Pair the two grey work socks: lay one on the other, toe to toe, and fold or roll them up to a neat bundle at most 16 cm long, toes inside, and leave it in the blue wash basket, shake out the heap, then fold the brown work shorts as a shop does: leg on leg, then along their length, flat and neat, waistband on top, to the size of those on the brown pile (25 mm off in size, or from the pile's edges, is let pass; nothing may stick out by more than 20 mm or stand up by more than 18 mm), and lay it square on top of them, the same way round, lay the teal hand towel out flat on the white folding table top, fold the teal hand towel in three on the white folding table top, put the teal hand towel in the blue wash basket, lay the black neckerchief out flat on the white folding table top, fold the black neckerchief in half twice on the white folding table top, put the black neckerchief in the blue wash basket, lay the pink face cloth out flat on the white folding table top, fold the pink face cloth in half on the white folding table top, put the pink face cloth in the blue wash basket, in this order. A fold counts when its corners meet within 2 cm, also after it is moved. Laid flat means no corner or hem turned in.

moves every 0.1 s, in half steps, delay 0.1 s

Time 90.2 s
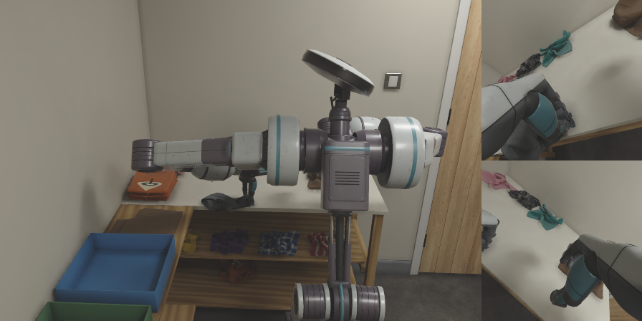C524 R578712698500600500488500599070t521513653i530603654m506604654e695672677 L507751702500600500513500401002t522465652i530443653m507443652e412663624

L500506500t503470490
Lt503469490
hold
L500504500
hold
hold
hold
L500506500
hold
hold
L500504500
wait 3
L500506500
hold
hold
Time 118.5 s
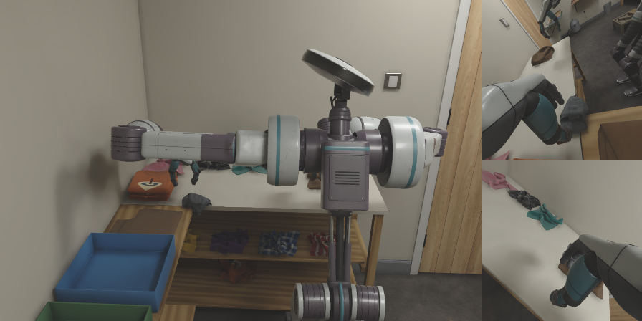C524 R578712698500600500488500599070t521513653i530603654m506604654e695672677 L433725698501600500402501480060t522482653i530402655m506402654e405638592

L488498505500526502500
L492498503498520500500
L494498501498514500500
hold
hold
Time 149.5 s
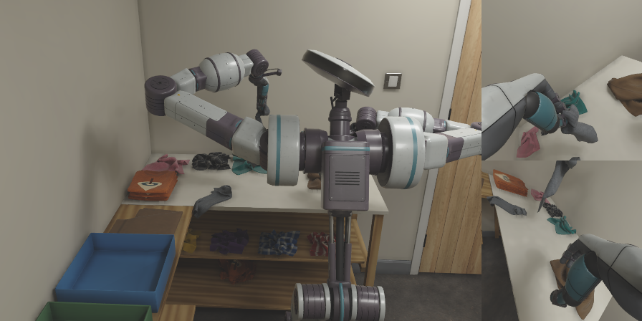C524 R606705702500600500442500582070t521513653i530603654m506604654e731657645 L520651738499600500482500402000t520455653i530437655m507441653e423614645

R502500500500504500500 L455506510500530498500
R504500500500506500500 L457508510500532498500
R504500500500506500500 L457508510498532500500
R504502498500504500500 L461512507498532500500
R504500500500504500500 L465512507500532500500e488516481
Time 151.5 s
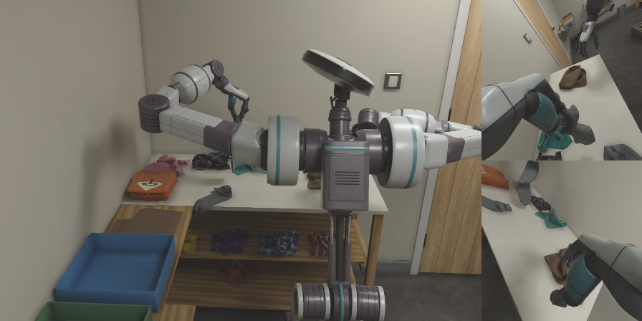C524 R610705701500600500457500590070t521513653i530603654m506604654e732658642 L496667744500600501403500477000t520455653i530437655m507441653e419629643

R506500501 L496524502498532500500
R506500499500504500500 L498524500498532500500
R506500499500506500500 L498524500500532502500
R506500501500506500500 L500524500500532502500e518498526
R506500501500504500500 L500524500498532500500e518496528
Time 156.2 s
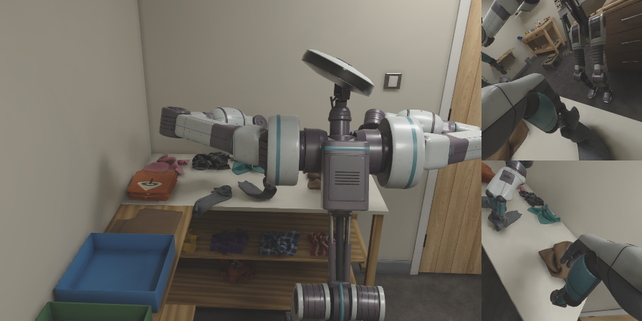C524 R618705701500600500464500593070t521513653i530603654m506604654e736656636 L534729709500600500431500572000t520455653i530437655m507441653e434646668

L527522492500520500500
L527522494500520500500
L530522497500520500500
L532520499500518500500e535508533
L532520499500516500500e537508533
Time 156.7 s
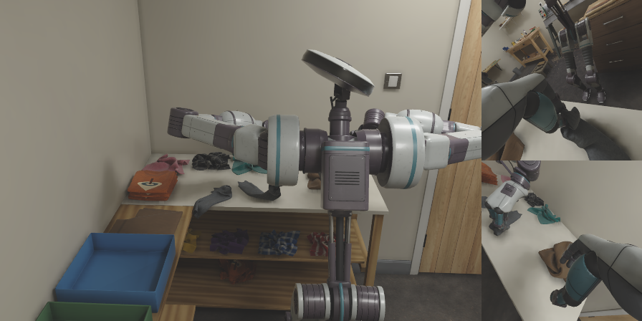C524 R618705701500600500464500593070t521513653i530603654m506604654e736656636 L541735707500600500444500583000t520455653i530437655m507441653e443649676

L534520499500516500500e535508531
L534520499500516500500e537510531
L536518501500516500500e539508532
L538518501500516500500e541508532
L538518503500516500500e540508530
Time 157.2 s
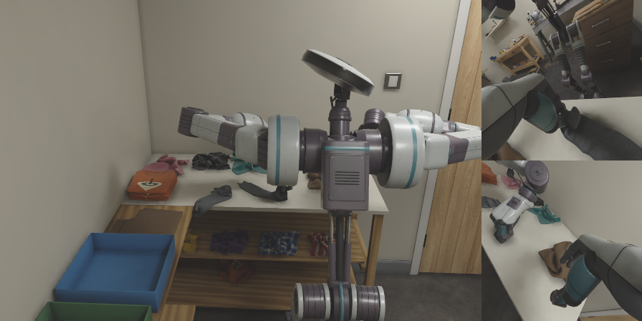C524 R618705701500600500464500593070t521513653i530603654m506604654e736656636 L550740708500600500457500590000t520455653i530437655m507441653e453651684

L536514503500514498500
L536514503500512500500
L536514503500512500500
L536514503500510500500
L534512503500508500500
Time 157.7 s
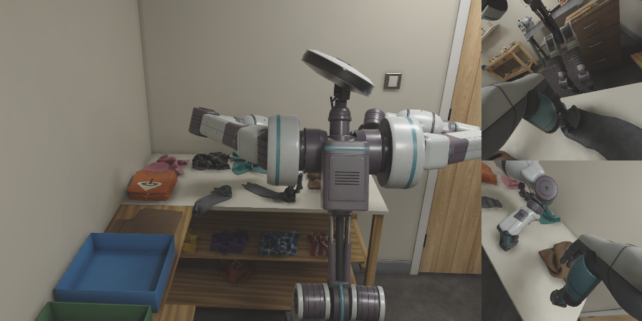C524 R618705701500600500464500593070t521513653i530603654m506604654e736656636 L560744708500600500468500595000t520455653i530437655m507440653e463655691

L530510505500506500500e532502519
L522508504500506500500
L516504501
L508502501
hold
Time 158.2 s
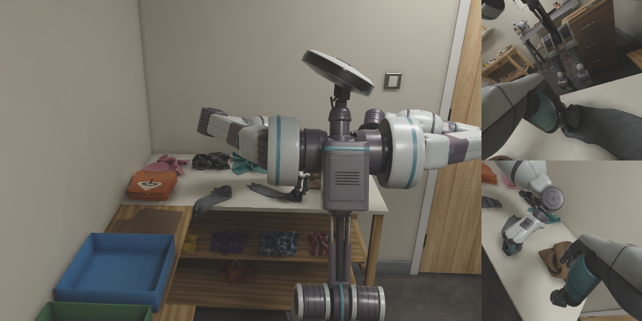C524 R618705701500600500464500593070t521513653i530603654m506604654e736656636 L566746709500600500472500596000t520455653i530437655m507440653e469655694

hold
hold
Lt505470488i498520491m500505497
Lt503489495i499501498m499491500
Lt502512500i499480501m499475502
Lt501522501i499479500m499471502
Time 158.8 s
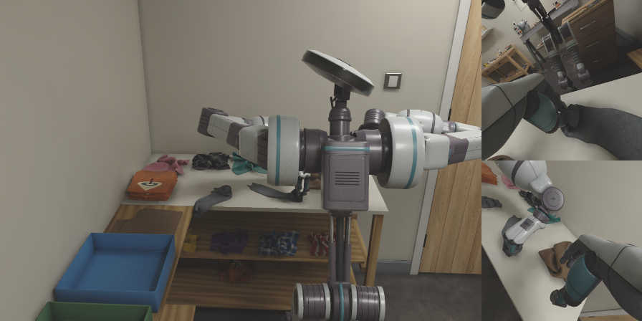C524 R618705701500600500464500593070t521513653i530603654m506604654e736656636 L566746709500600500472500596002t520454652i530432655m506430654e469655694

Lt502525502i499474499m500478501
Lt500513500i500486499
Lt500503500m500497500
Li500499500
Lt500499500i500501500
hold
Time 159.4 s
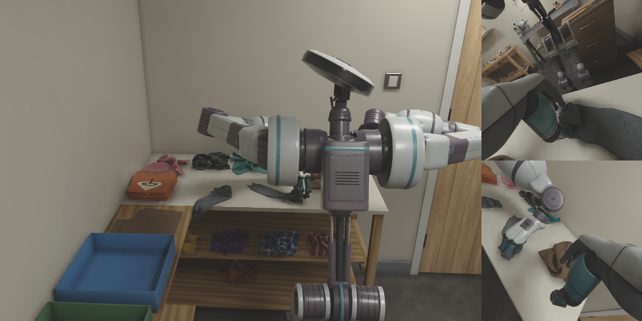C524 R618705701500600500464500593070t521513653i530603654m506604654e736656636 L566746709500600500472500596046t521475653i530409654m506409655e468655694

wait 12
R498500500 L498484500500498500500
R496500500 L496466502502496500500
R492498499 L490446501502492498500e479470490
R488500499 L486436501500488498500e469464485
R486500501500498500500 L482440502500480500500
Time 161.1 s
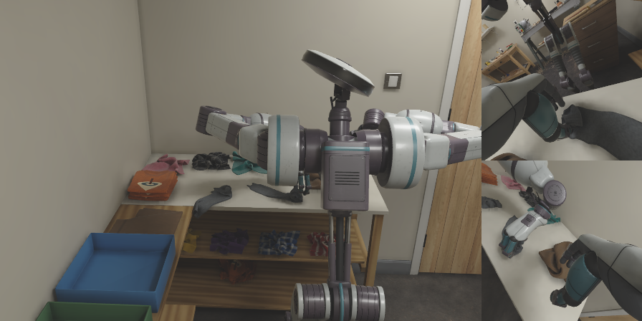C524 R617705701500600500464500593070t521513653i530603654m506604654e735656637 L565738709500600501468500595046t521475653i530409654m506409655e464650692

R486502501500496500500 L478456502500474500500
R488500501500494500500 L474466504500468500500
R490500501500494500500 L470472503498466500500
R490502501500494500500 L464476503498464500500e447486461
R490502501500494500500 L461478505500464500500e442484455
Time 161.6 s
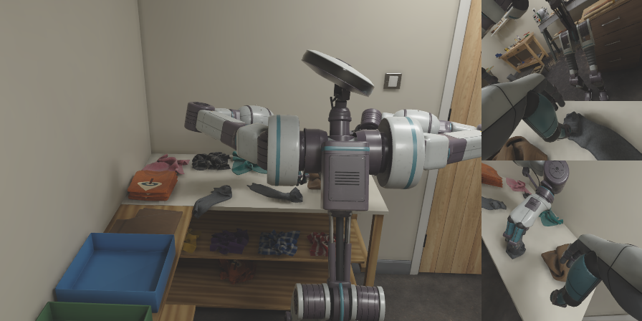C524 R614705701500600500460500592070t521513653i530603654m506604654e734657640 L558728710500600500445500584046t521475653i530409654m506409655e451646684

R490504501500492500500 L459478506500464500500e444488453
R490504501500492500500 L455482506500466500500e444490451
R492504499500492500500 L453484506500466500500e442492447
R492504499500494500500 L451484506500464500500e445490445
R492504499500494500500 L449484506500464498500e445490441
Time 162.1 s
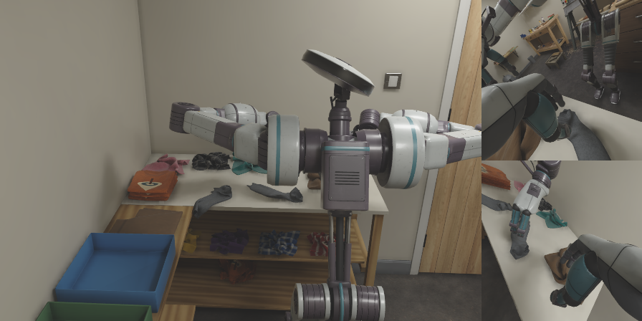C524 R611706701500600500454500589070t521513653i530603654m506604654e733658641 L547723712500600500422500562046t521475653i530409654m506409655e437643671

R492506499498494500500 L447486505500464500500e449492441
R492504501500492500500 L447488505500466500500e451496439
R492504501500492500500 L447488507500466500500e457496442
R492508501500494500500 L447490507500464500500e455494438
R492510501500494500500 L445492507500464500500
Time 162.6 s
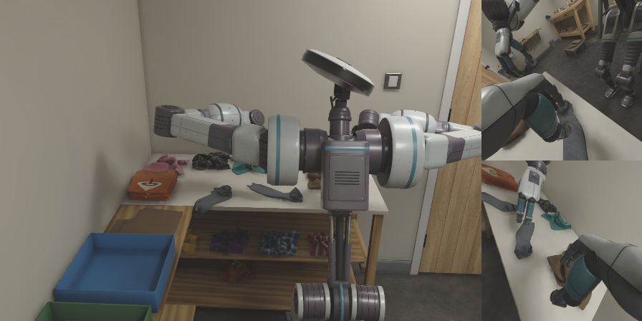C524 R609707701500600500448500586070t521513653i530603654m506604654e732658642 L533719713500600500406500534046t521475653i530409654m506409655e425641655

R492506501500492500500 L445494507500466500500
R492504501500492498500 L445494507500466500500
R490508499500494500500 L447496507500464500500
R488508499500494500500 L447498507500464500500
R490508499500492500500 L449498508500464500500
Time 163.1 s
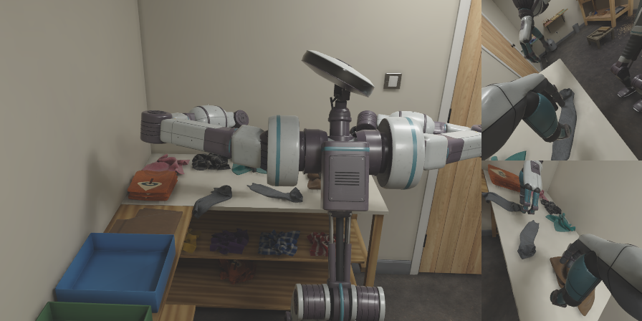C524 R607709702500600500443500582070t521513653i530603654m506604654e731660644 L519718715501600500400501503046t521475653i530409654m506409655e416642639

R490506501500492500500 L449500506500464500500e475500442
R488508501500492500500 L449500508502466500500e479494446
R488508501500490500500 L449500508502466500500e483500448
R488512503500490500500 L451502508500464502500
R488508505500490500500 L449500508500464502500
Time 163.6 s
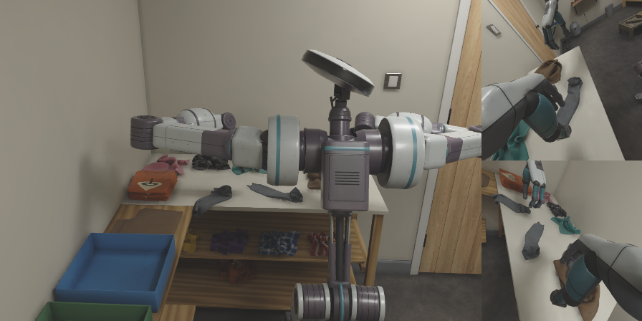C524 R604711702500600500437500578070t521513653i530603654m506604654e729660646 L506718717501600500404501471046t521475653i530409654m506409655e410643625

R486510503500490500500 L449500508500466500500
R486510503500490500500 L449500510502466500500
R486512503500490500500 L449502510502464500500
R486512503500490500500 L449500510500464500500
R486512503500490500500 L447502507500464500500
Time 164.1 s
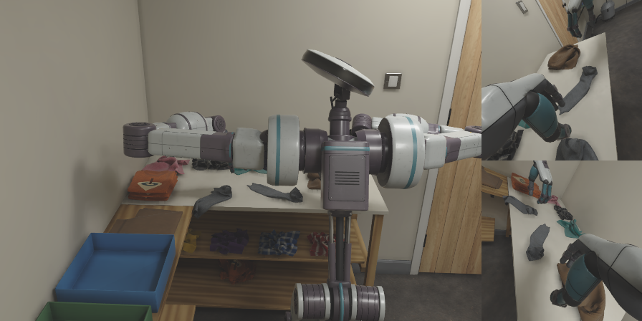C524 R600714703500600500430500571070t521513653i530603654m506604654e727662648 L493718719501600500418501443046t521475653i530409654m506409655e407644613

R486514505500490500500 L447502509500464502500
R486514505500490500500 L447502509502464502500
R484514505500490500500 L449502510502466500500
R484514505500490500500 L447504509502466500500
R484516505500490500500 L447504509500464502500
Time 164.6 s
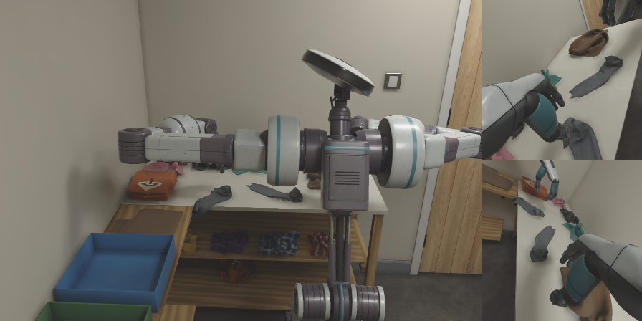C524 R596718704501600500424500565070t521513653i530603654m506604654e724664652 L479718721501600500440501420046t521475653i530409654m506409655e406646604

R484516505500490500500e491500513 L447504511500464502500
R484516505500490500500 L447504511500466500500
R486514505500492500500 L451506510502468500500
R488512503500492502500 L457506508502472502500
R490508503500494502500 L467504505500480502500
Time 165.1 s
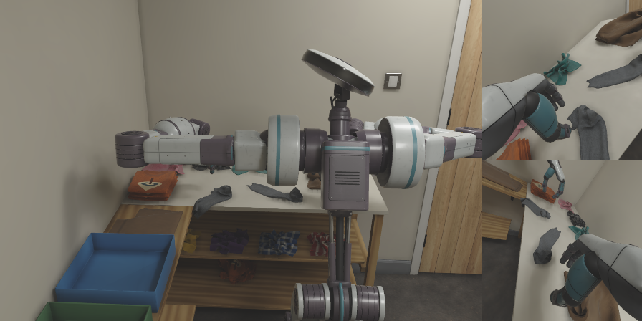C524 R592722705501600500419501558070t521513653i530603654m506604654e722665655 L466720724501600500467501406046t521475653i530409654m506409655e405646598

R494506501500496500500 L478502504500486502500
R496504502 L488500503500492500500
L496500502
hold
hold
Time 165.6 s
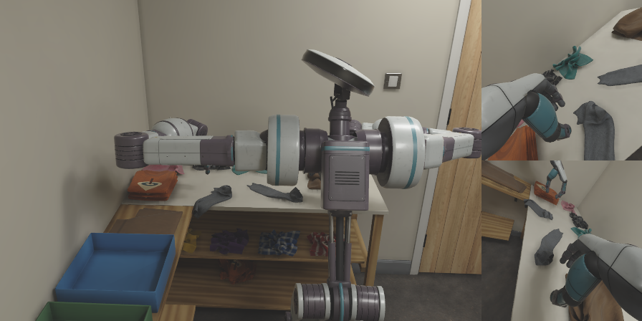C524 R591723705500600500417500556070t521513653i530603654m506604654e721665656 L461720724501600500476500403046t521475653i530409654m506409655e405646598

R488500503t500505500i500496500m500496500 L504504504t500497500i500503500m500504500
R473502506500502500500t500508500i500492500m500493500 L505508510t500495500i500506500m500506500
R455504508500506500500t500511500i500490500m500490500 L509516517t500495500i500504500m500506500
R445506511500508500500t500504500i500495500m500495500 L510522523t500496500i500504500m500506500
R436508514500508500500t500503500i500496500m500495500e447518550 L512528525t500496500i500504500m500505500
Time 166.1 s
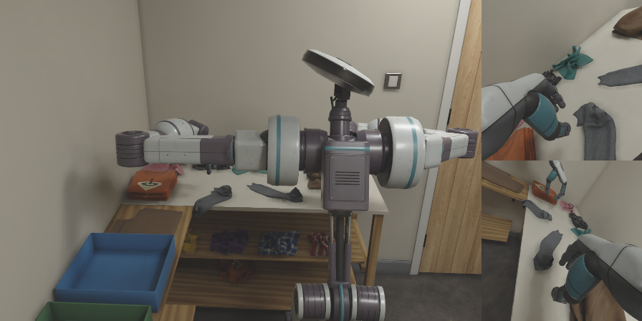C524 R583723707500600499419501559052t521522653i530594654m506594654e714668662 L463723727501600500475500403035t522470653i530415654m506416655e405646602

R434512516502510500500t500502500i500497500m500496500e443518549 L510534525t500496500i500504500
R439518513502510502500t500503500m500497500e446522541 L510538523t500497499i500502500m500502499
R445522509502510502500 L510540519500498502500t501489497i500506498m500504498
R457526508500510500500t501510498i500493499m500496499 L509542515t500501500i500499500m500500499
R469528507500510500500t500499500i500501500m500499500 L507544513t500496500i500503500m500501500
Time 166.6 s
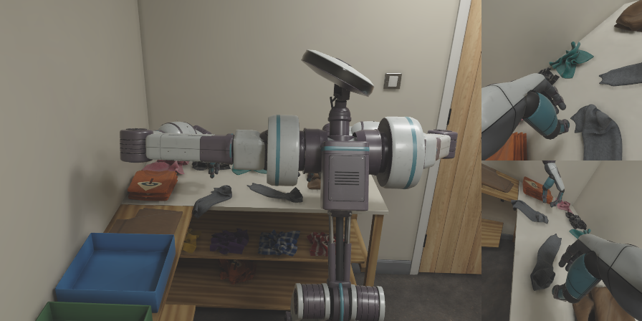C524 R568728710500600500425500566043t522527653i529590654m506590654e701674672 L466733733500600500476499403020t522462652i530421653m506421653e407646611

R479532506502508500500t500505500i500497500m500498500 L503548508t500493498i500505499m500502499
R488538505502506500500t499496501i500503501m500502501 L501550506t501488497i500508498m500504499e502500520
R494544503m500502500 L500548502t499505501i500497501m500498501e504498520
R496546502 L500544502
R498540500 L500538500
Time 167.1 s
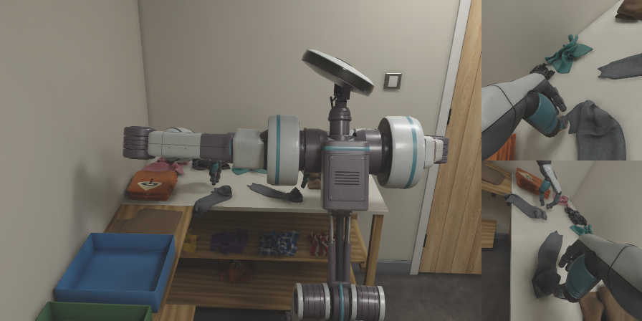C524 R565738711500600500428500569045t521526653i529591655m506591654e697681673 L466745735500600500476500403021t521462652i530421654m506420654e408647617

R498530500 L500528500
R500514500 Li500499500m500499500
L500504500
hold
R500500500
